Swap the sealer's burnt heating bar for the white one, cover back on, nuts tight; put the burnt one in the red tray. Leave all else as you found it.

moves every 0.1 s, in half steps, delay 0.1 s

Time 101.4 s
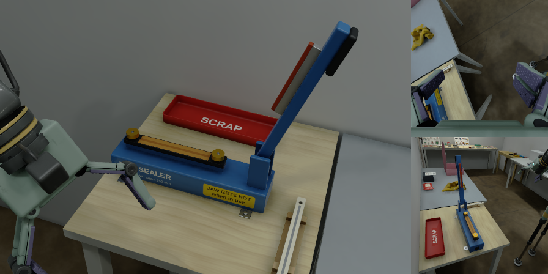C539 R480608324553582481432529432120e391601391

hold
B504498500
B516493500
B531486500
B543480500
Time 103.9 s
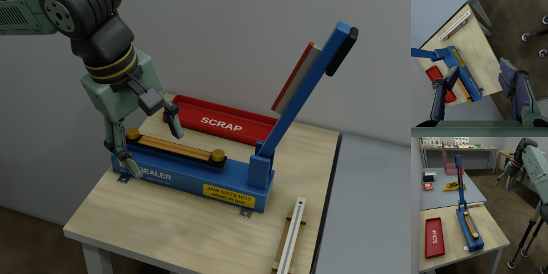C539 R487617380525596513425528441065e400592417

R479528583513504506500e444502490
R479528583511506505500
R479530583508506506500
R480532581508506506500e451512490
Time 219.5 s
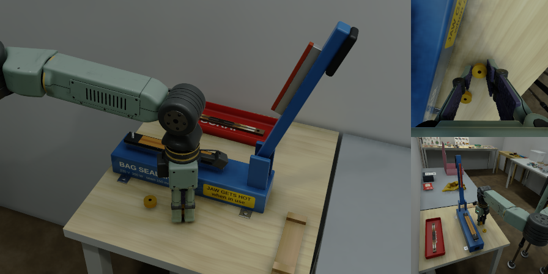C539 R498682406500600500508500400027e410613422

hold
R500492500
R500482500500498500490
R502466501500488500500
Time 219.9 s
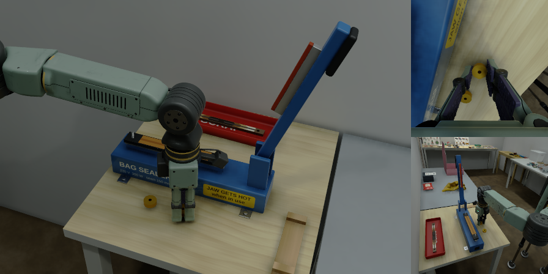C539 R498680406500600500509500400026e410612422

R504452505500478500500
R513430516500468500500
R525414527500462500500
R542416544500460500500e536468494
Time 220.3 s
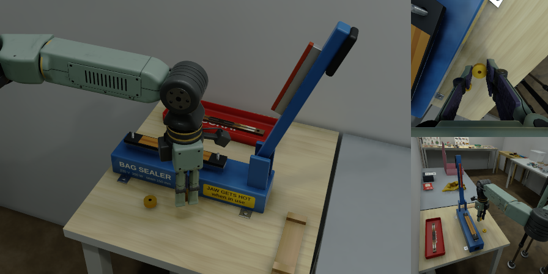C539 R501667409500600500530500404026e411605421

R552430558500460500500e549474493
R557452565500460500500
R555464561500462500500
R544480548501460498500
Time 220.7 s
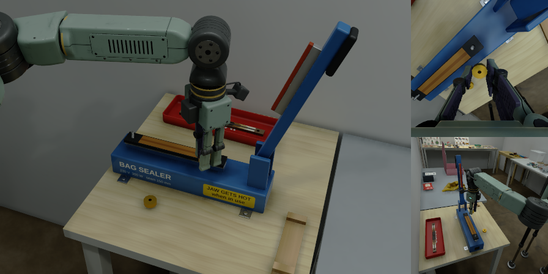C539 R512655422500600499556499417026e422600420

R529496532503462500500
R515506518503466500500
R505510506500472500500
R500510500500480500500
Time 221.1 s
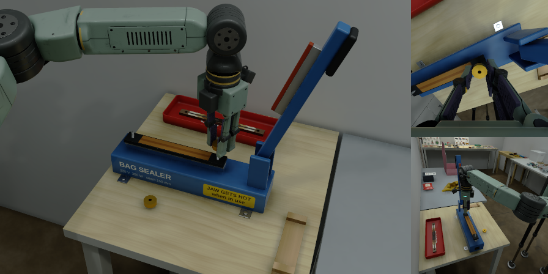C539 R516655426500600500575500433026e426600419

R498508499500488500500
hold
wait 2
R500502500
hold
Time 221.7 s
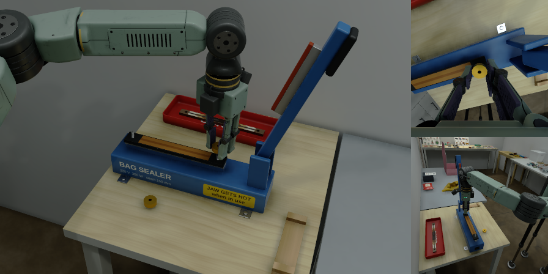C539 R516656426500600500578500437026e426600419

R500504500
R500508500
R500510500
R499510502
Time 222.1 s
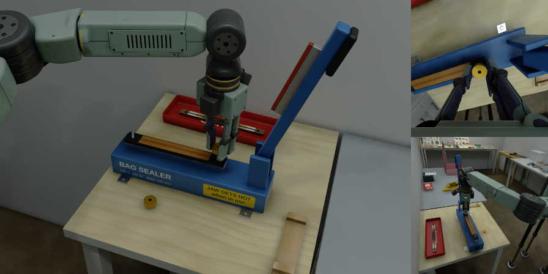C539 R516658426500600500578500437026e426601419

R500510500
R500512500
R500510500
R500510500
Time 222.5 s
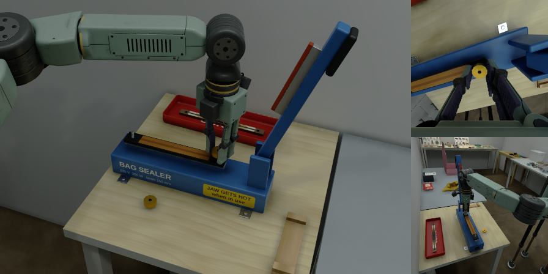C539 R516660426500600500578500437026e426602419

R500508500
hold
R500500500
hold
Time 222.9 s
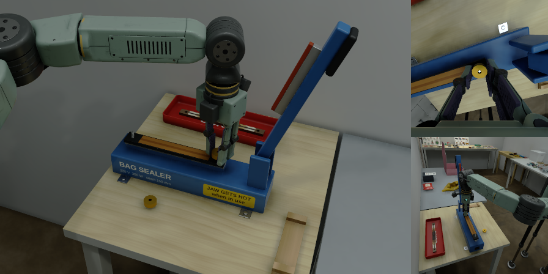C539 R516660426500600500578500437026e426602419

hold
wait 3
R500500500500540500500
R500500500500584500500
R500500500500604500500
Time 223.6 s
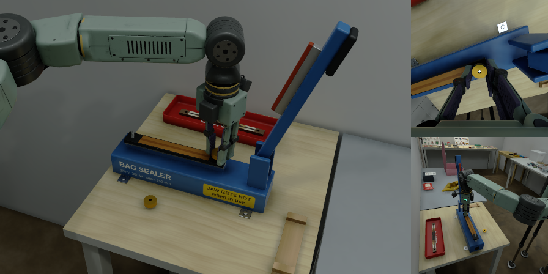C539 R516660426500600500565500424026e426603420

R500500500500604500500
R500500500500606500500
R500500500500606500500
R500500500500606500500
